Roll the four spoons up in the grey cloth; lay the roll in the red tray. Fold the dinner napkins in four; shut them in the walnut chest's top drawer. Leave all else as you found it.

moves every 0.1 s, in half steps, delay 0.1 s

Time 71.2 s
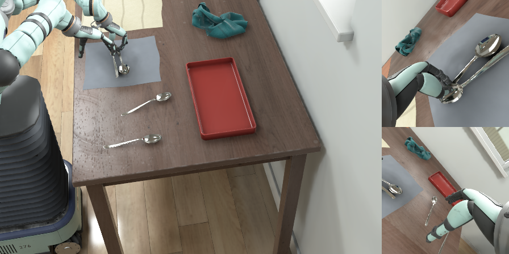C546 R411744562500600500598500518081t513490603i518589604m503590605e370693485 L412795635481598491405479477003t512468604i519454605m503451605e354756694

Li499489500m500491501
Lt501507500
hold
Lt501502501i500499500
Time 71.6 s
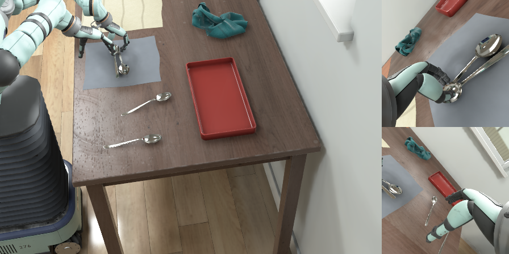C546 R411744562500600500598500518081t513490603i518589604m503590605e370693485 L412795635481598491405479477024t512479604i518442605m503442605e354756694

hold
hold
hold
L499494498
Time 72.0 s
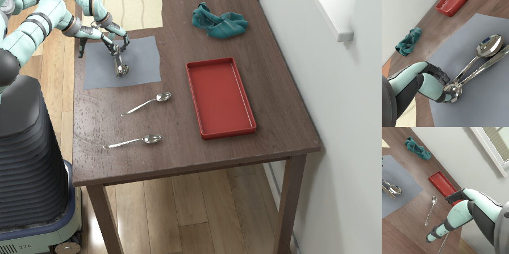C546 R411744562500600500598500518081t513490603i518589604m503590605e370693485 L412795635481598491405479477026t513480605i518442605m503442606e354756694

L499490498
L499482498502500499500
L501474494502502499500
L504466492502510496500
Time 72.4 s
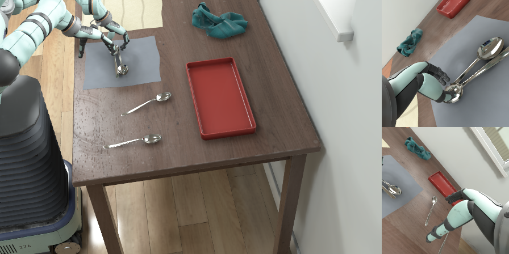C546 R411744562500600500598500518081t513490603i518589604m503590605e370693485 L412793635481598492405480477026t513480605i518442605m503442606e354755694

L507460489504516492500
L510458487505518491500
L513460487505518491500
L510470490504516492500
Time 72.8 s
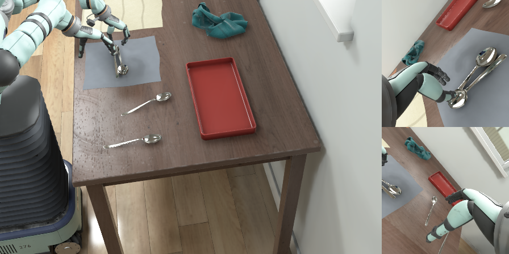C546 R411744562500600500598500518081t513490603i518589604m503590605e370693485 L414785633486599497402486488026t513480605i518442605m503442606e356752693

L505478493502510493500
L500488497502504496500
hold
hold
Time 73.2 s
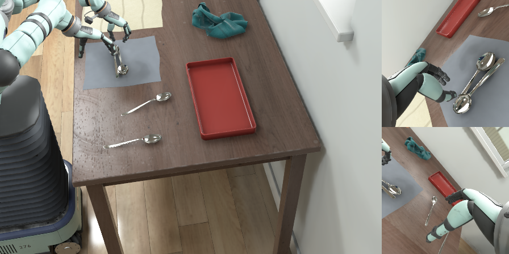C546 R411744562500600500598500518081t513490603i518589604m503590605e370693485 L416782632490599499401490494026t513480605i518442605m503442606e357751692

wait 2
R497498497501500502500
R496498495504504505500
R497500493509508508500e498500494
R496502488513510513500e493500488
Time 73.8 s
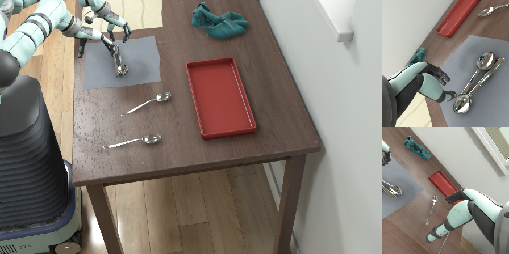C546 R411744562497600502599502516081t513490603i518589604m503590605e370693484 L416782632490599499401490493026t513480605i518442605m503442606e357751693

R496504485518512519500e491504482
R495504484523518522500e490506478
R495500484530522527500e487508472
R495498484535526531500e485510468
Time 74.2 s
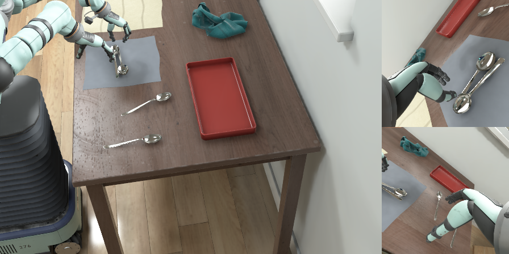C546 R410745559483597519599516506081t513490603i518589604m503590605e368693480 L416782632490599499401490493026t513480605i518442605m503442606e357751693

R497492484543530535500e484514464
R502484486551536538500e480518459
R506476485557542542500e479522458
R515468483565546546500e479528455
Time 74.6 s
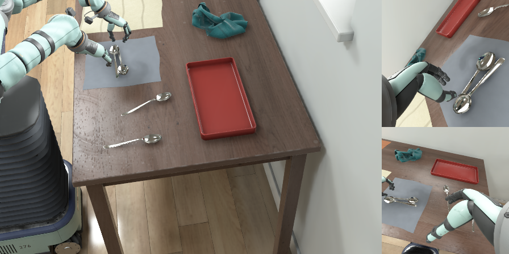C546 R409743557468576557590543492081t513490603i518589604m503590605e363696471 L416782632490599499401490493026t513480605i518442605m503442606e357751692

R525456483572548548500e479530455
R532442482576546547500e482534458
R538428477580548546500e482536461
R551422464584550548500e482540461
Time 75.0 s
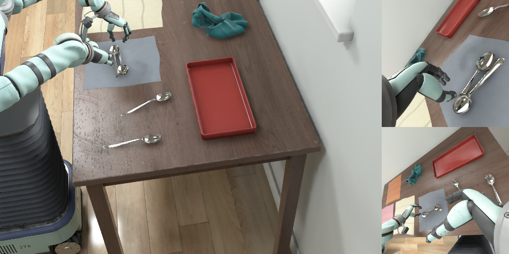C546 R416730555478521595565576498081t513490603i518589604m503590605e358704461 L416782632490599499401490493026t513480605i518442605m503442606e357751692

R565426443588552552500e486546463
R578438422592556557500e488552463
R589456400591558563500
R593486382592556570500e493558472
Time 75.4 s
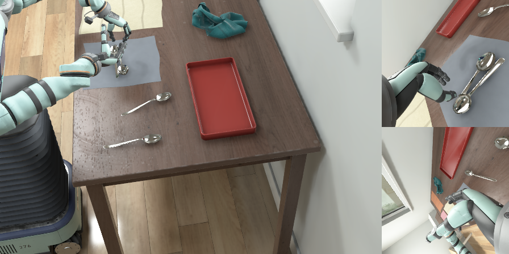C546 R434714540524455586536587535081t513490603i518589604m503590605e354714452 L416782632490599499401490493026t513480605i518442605m503442606e357751692

R592522375591556576500e496566473
R588560376591554581500e504568479
R575600389588550588500
R556638409583542595500
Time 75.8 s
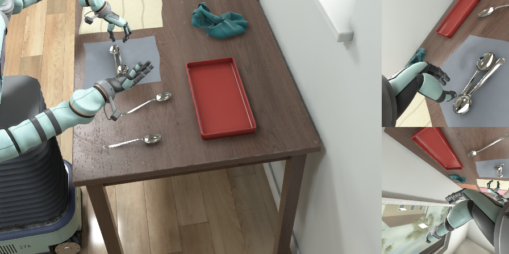C546 R457722511582448525514560579081t513490603i518589604m503590605e353728446 L416782632490599499401490493026t513480605i518442605m503442606e357751692

R538634436579536593500e517568496
R536562446569532570500e522560502
R536492456557522549500e530546509
R529462472551510538500e537536514
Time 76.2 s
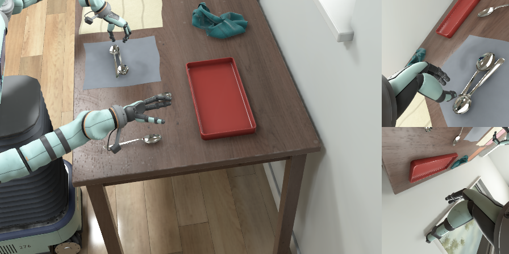C546 R468745495599502486514515598081t513490603i518589604m503590605e356742445 L416782632490599499401490493026t513480605i518442605m503442606e357751692

R518460493549496535500e541538519
R508494517545488546500e547532524
R497552538534484565500e551528528
R486584552521482578500e556524535
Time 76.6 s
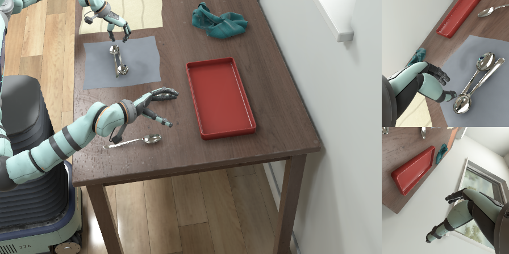C546 R472744495592539496510485598081t513490603i518589604m503590605e364750449 L416782632490599499401490493026t513480605i518442605m503442606e357751692

R475580558513482577500e558516538
R465564559506480572500e555510540
R458548554500480564500e557504542
R458532549495480558500e551498541
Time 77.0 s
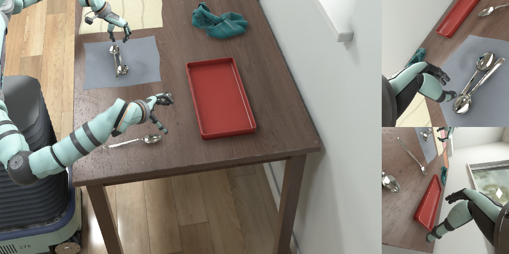C546 R466762509556582513506480598081t513490603i518589604m503590605e376753456 L416782632490599499401490493026t513480605i518442605m503442606e357751692

R460524542492480550500e549496542
R463514534490480542500e544494542
R466506528488482536500e538490538
R471502521485486530500e533490535
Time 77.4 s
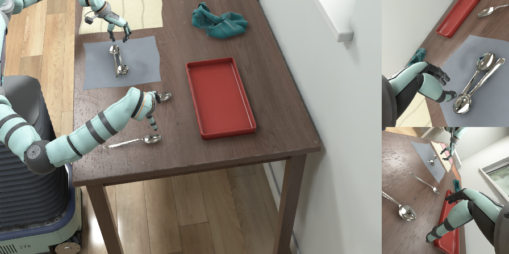C546 R457768517521597513497487599081t513490603i518589604m503590605e385752464 L416782632490599499401490493026t513480605i518442605m503442606e357751693

R475498517485488522500e529490533
R482496512488488517500e524490530
R485494510490490513500e521492527
R488494507490494510500e518494522
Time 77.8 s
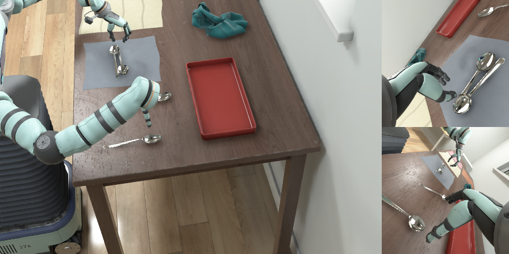C546 R452768520504600504489496599081t513490603i518589604m503590605e391749470 L416782632490599499401490493026t513480605i518442605m503442606e357750693

R491494505492496506500
hold
hold
L497496500
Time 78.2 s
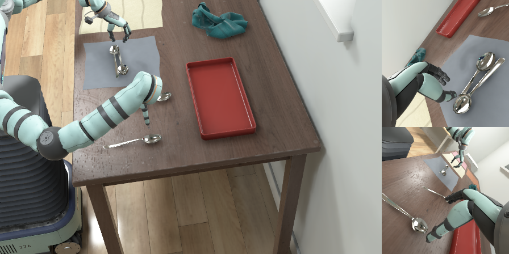C546 R450768521500600500487500599081t513490603i518589604m503590605e393748472 L416782632490599499401490493026t513480605i518442605m503442606e357751693

hold
hold
R496494501
hold
R496496501
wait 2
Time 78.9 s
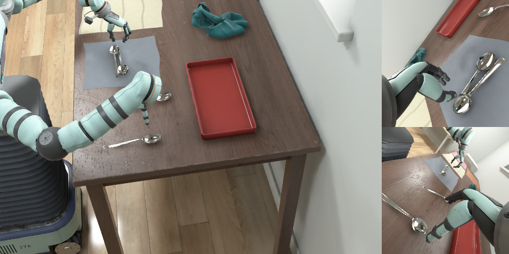C546 R450768521500600500487500599081t513490603i518589604m503590605e393748472 L416782632490599499401490493026t513480605i518442605m503442606e357751693

R498498501t500503501i500497501m500497500 L502496493500504500500
R498500501t500509501i500491501m500491500 L507496484500508500500
R497504500t500512501i500489501m500488500 L516496472499514498500
R497508500t500512500i500488500m500488500 L523494461500518497500
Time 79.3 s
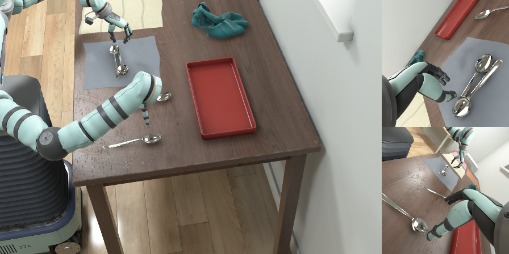C546 R450768521500600500487500599076t513495605i518583606m503584605e393748472 L417781629490599500401490498026t513480605i518442605m503442606e358751691

R497510500t500511500i500489500m500488500 L528492452499522496500
R497512500t500511500i500489500m500488500 L533492443499526496500
R496512501t500513500i500489500m500488500 L537492440499530496500
R496512501t500512500i500489500m500488500 L537492440499530496500e538526449
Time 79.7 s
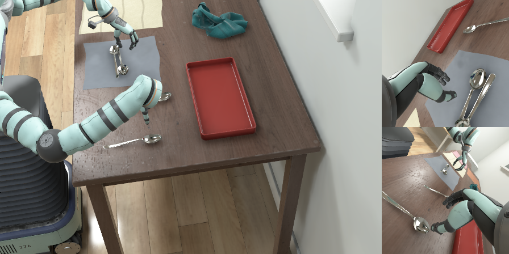C546 R450771521500600500487500599048t513509605i518569606m504569605e392750472 L425781618492600501402492516026t513480605i518442605m503442606e366754684

R498512501t500503500i500498500m500499500 L537492440501528494500
R498512501502500499500t501515497i500490498m500495499 L537494440499528493500
R496510501t500502500i500497500m500497500 L537492440498530494500
R496510501t500501500i500498500m500499500 L535492441499528496500
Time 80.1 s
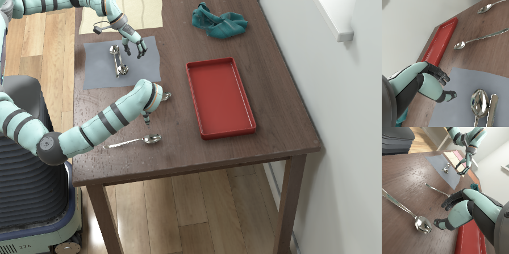C546 R450775521501600500487500599027t513521604i518559605m504562605e392752471 L434780605496600503408495538026t513480605i518442605m503442606e374758673

R498512501t501512497i500491498m500494499 L535492441499528496500
R498514501t500499500i500500501m500499500 L537492440498528494500
R497512503499500498500t500508498i500494499m500496499 L537492440498528494500
R496512501t499493502i500505501m500501501 L535492441499530496500
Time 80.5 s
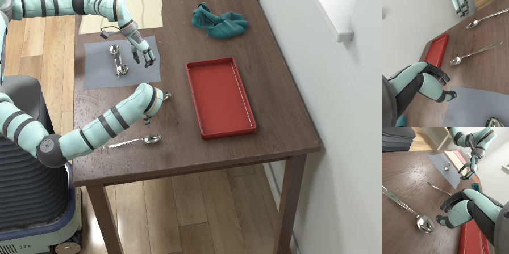C546 R450778521501600500487500599018t513526603i518555605m504558605e391754471 L442779591499600503418497557026t513480605i518442605m503442606e380758660

R496512501 L535496444499530496500
R497514503 L533502445499528496500
R497514503 L530508448499528496500
R497516503t500499500 L527512448499528496500
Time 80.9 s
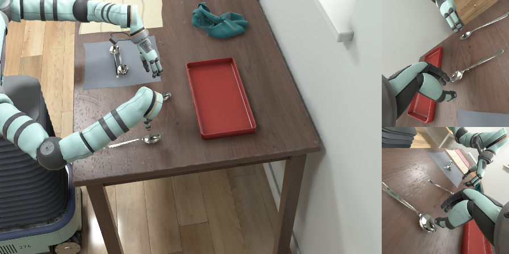C546 R450782521501600500487500599025t513521605i518558605m504558606e391756471 L451779578501600503433499574026t513480605i518442605m503442606e385757645

R498518501 L525516452497528497500
R497518500 L522522457499526498500
R496518501 L517526466499520498500
R497518503 L510528474499514498500
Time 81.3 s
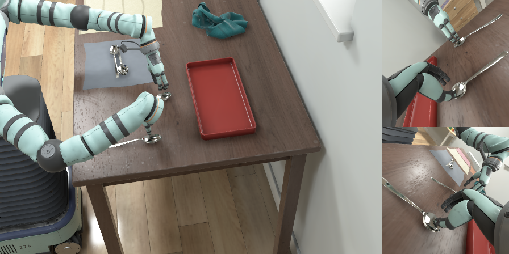C546 R450787521501600500487500599026t512520605i518559605m504558606e390758471 L456784567502600502449499586026t513480605i518442605m503442606e386755630

R497516503 L504528486499510498500
R497514503 L501524494
R497510503 L497516500
R498504501 L496508501
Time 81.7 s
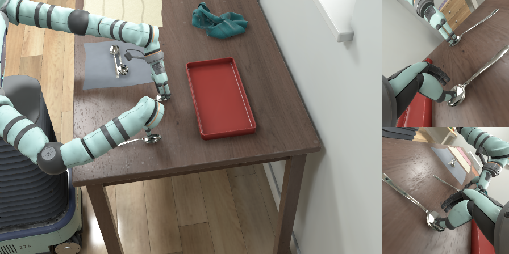C546 R450791521501600500487500599026t512520605i518559605m504558606e389761471 L458791564503600501455500589026t513480605i518442605m503442606e386754622

R497500500 L494502502
hold
L495496504
hold
hold
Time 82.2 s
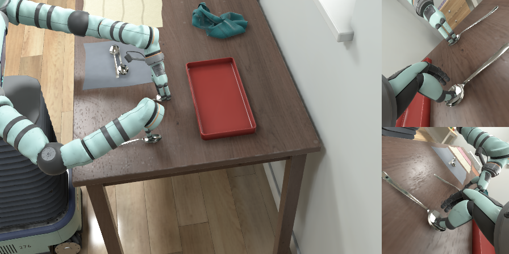C546 R450792521501600500487500599026t512520605i518559605m504558606e389762471 L458792564503600501454500589026t513480605i518442605m503442606e385755622

R497500503 L494500502
R497506503 L494506502
R498512501 L494512505
R497514500 L494514505
R497512500 L495512504
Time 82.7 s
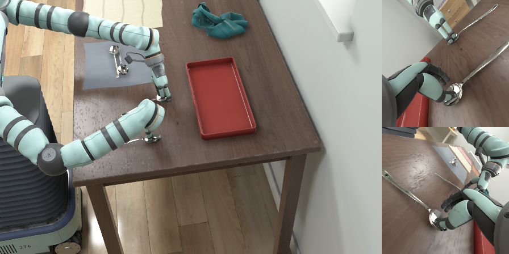C546 R450794521501600500487500599026t512520605i518559605m504558606e389763471 L458794564503600501454500589026t513480605i518442605m503442606e385757622

R498508501 L494508502
R497504503
hold
hold
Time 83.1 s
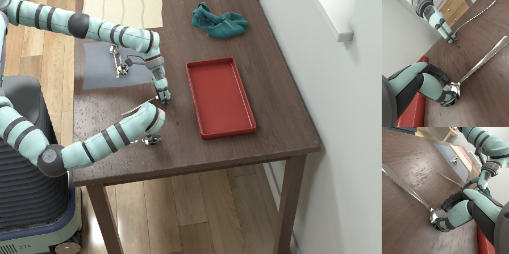C546 R450797521501600500487500599026t512520605i518559605m504558606e389764471 L458797564503600501454500589026t513480605i518442605m503442606e385758622

R497496500
hold
hold
L494496505
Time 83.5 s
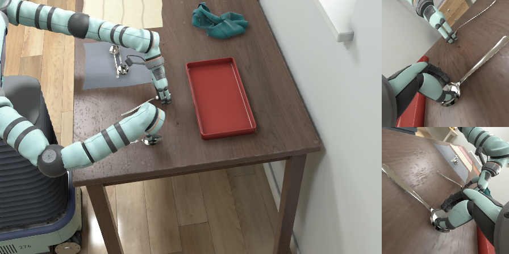C546 R450797521501600500487500599026t512520605i518559605m504558606e389764471 L458797564503600501454500589026t513480605i518442605m503442606e385758622

Lt500500499
hold
L494498502
hold
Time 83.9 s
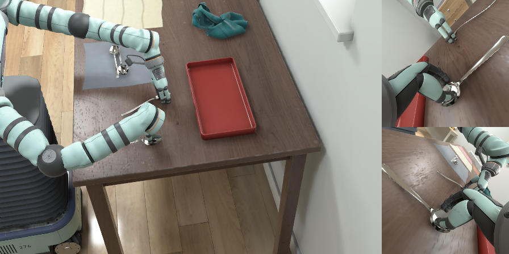C546 R450797521501600500487500599026t512520605i518559605m504558606e389764471 L458797565503600501454500589026t513480604i518442605m503442606e385758623

hold
R497496500t500506500i500495500m500494500 L494494505t500497501i500504501m501506500
R499496498 Li500504501
R497496497i500494500m500494500 L492496506t500496501i500505500m500506500
R499496496t500505500i500494500m500494500 L492496506t500495500i500508499m500506499
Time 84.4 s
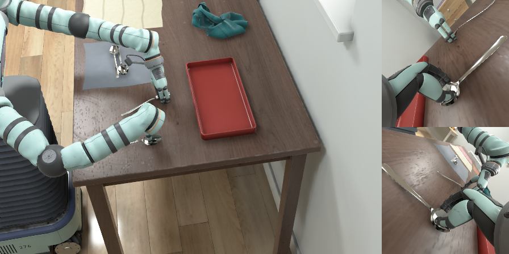C546 R450797520501600500487500599019t512524605i518555605m504554606e389764471 L458797565503600501454500589021t513478605i518444606m504445606e385759624

R499496496t500505500i500494500m500494500 L493496508t500495500i500507500m500506500
R497496497t500505500i500494500m500494500 L493496508t500495500i500506500m500506500
R497494497t500506500i500494500m500499499 L493496508t500495500i500506500m500505500
R499494496t500506500i500494500 L492494506t500494499i500507499m500500499
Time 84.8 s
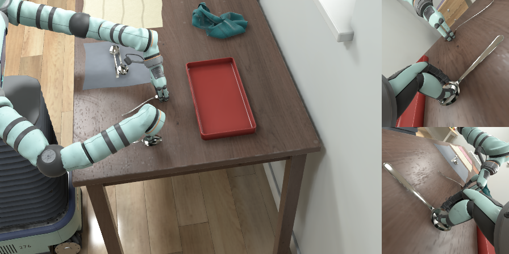C546 R450797519501600500487500599008t512528605i518549606m503549606e388764471 L457797566503600501454500589009t513473605i518452606m503452606e385760626

R499494496i500498499 L492494506t500494499
R497494497t501509497i499493497m500494498 Lm500503499
Rt502516493i499488494m500492497 L495496504t501487495i499509496m500506498
Rt503522489i499484492m500491496 Lt502480492i498514493m500509497
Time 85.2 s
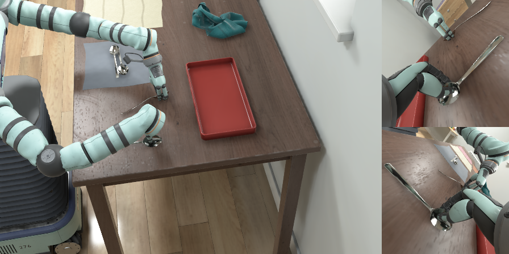C546 R450796518501600500487500599004t512532605i518547606m503548605e388763470 L456796567503600501454500589004t513470605i518455606m503452605e385760627

Rt503521490i499485493m501492497 Lt503479491i498515493
Lm501508496
Lm501507497
L498498501
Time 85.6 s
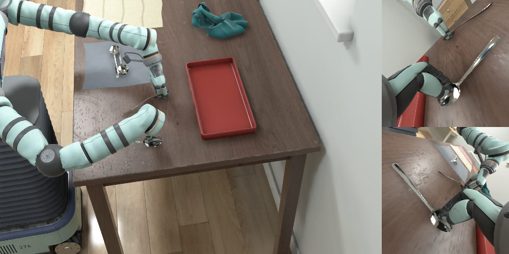C546 R450796518501600500487500599000t511534604i514545605m504546605e388763470 L456796567503600501454500589000t512467604i517456605m503455605e385760627

hold
hold
R498496501 L497496503
R498492501 L497492503
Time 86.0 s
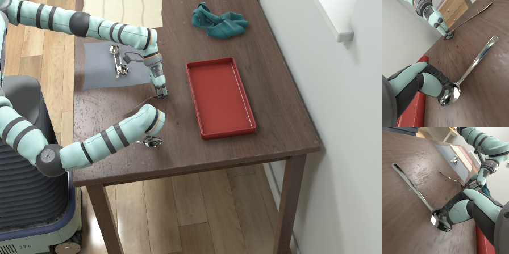C546 R450796518501600500487500599000t511534604i514545605m504546605e388763470 L456796567503600501454500589000t512467604i517456605m503455605e385760627

R498484501 L497484503
R497478503 L496478501
R496474501 L496472501
R497468500 L496468501
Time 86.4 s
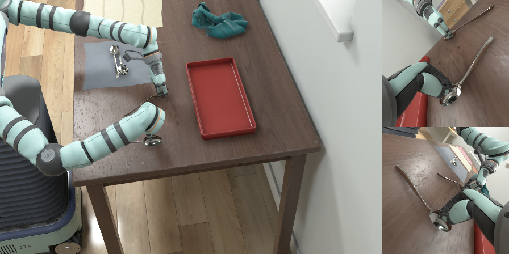C546 R450793518501600500487500599000t512534604i514544605m504544604e389762470 L456794567503600501454500589000t513467604i517457605m503457605e385759627

R498464501 L494466502
R497464503 L495464504
R495466504 L493466508501498502500
R495470507500504500500 L489470512501494502500
